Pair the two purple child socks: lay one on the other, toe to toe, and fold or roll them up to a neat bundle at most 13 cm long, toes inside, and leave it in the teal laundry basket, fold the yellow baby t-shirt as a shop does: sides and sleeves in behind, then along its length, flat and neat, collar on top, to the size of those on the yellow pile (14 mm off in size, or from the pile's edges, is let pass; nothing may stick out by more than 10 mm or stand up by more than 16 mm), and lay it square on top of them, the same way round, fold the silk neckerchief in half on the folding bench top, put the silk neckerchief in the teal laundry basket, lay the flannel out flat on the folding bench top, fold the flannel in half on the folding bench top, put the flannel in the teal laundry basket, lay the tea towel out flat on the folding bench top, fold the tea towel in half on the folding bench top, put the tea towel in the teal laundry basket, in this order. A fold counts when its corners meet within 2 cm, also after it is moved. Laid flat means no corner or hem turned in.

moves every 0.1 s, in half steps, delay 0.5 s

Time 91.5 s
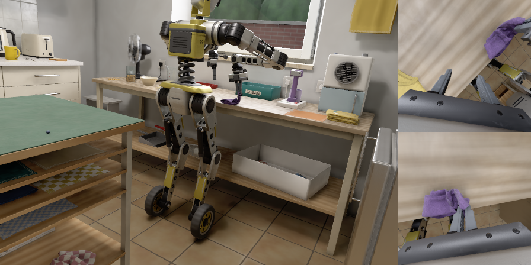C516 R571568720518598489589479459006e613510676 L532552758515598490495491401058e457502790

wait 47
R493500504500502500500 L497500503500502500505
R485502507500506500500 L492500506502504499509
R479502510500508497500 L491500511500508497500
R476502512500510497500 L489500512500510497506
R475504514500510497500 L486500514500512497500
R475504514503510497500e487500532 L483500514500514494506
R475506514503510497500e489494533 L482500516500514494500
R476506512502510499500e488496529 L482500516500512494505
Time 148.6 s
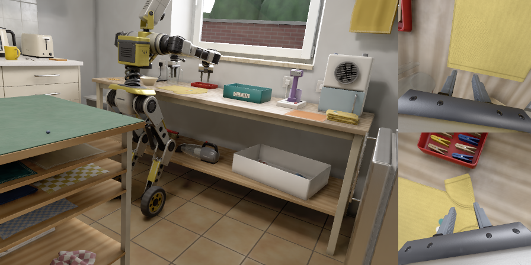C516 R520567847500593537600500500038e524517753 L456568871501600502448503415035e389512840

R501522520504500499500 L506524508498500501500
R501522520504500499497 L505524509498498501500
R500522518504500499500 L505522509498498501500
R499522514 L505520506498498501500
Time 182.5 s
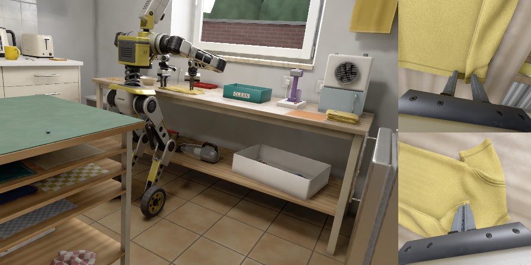C516 R493580810500592538600500500003e534526729 L439581830500600499447499415030e368518840

L498466491e498478504
L499464490501500502504
L499464490
L498466488
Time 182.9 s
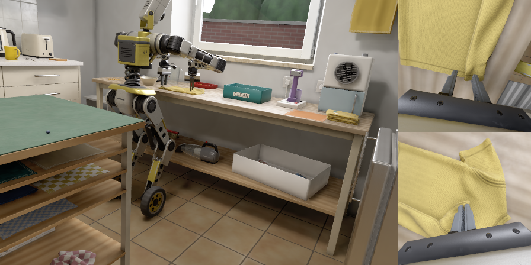C516 R494580810500592538600500500003e534526729 L439576829500600500447500415034e368517840

L498470491
L498474491
L498480494
L499488496499500498503
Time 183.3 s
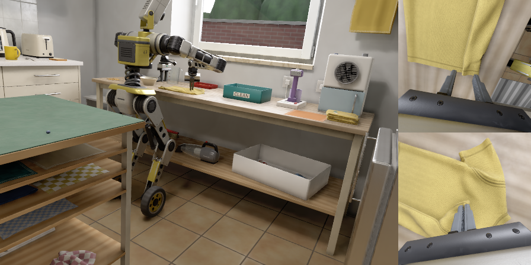C516 R494580810500592538600500500003e534526729 L439569827500600500447500415038e368512841

hold
hold
L500500500
hold
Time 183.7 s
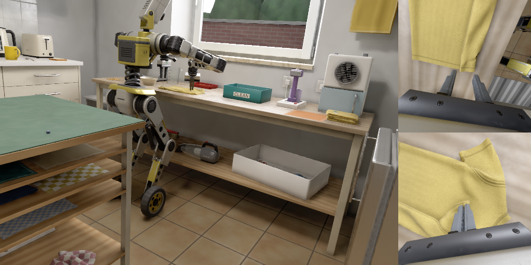C516 R493580810500592538600500500003e534526729 L438563825500600500447500415038e368510842

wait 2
R500504500
R500508500
R500510500
R501508502500500500510
R501504502500500500505
R500502503500500500506
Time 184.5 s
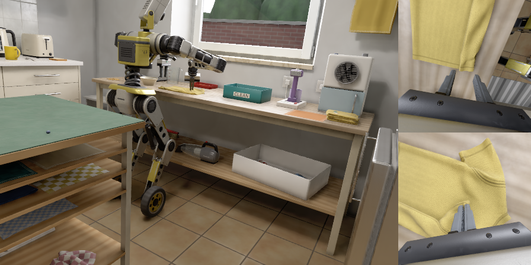C516 R494580810500592538600500500003e534526729 L438562825500600500447500415041e368510842

hold
hold
hold
R500500500500500500513
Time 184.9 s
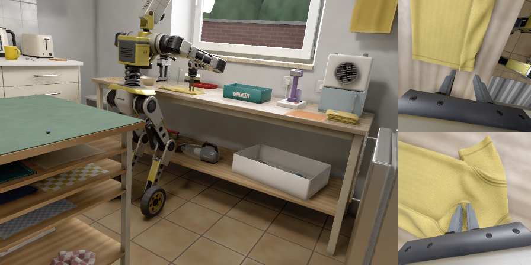C516 R494582810500592538600500500011e534527729 L438562825500600500447500415041e368510842

hold
R500500503500500500506
hold
R500498503
